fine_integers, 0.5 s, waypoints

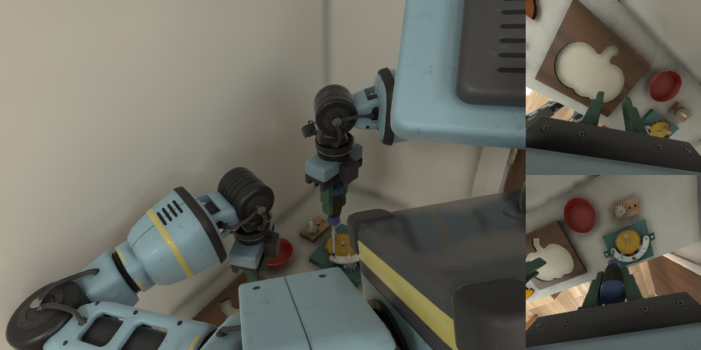R 485 95 192, 1 -1 -100, 54 -84 1, 29. L 403 269 117, 9 -1 -100, 90 -43 9, 33. Base. Camera -118 282 695, 83 -7 -56, -15 -98 -9
48453,9503,19215,30038,8855,157,2912,40322,26916,11748,26020,16499,1143,3340,0,0,0

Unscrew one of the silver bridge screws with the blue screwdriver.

48592,9304,19024,19997,24062,31,39,40344,26914,11745,26020,16501,1144,3340,3,2,1
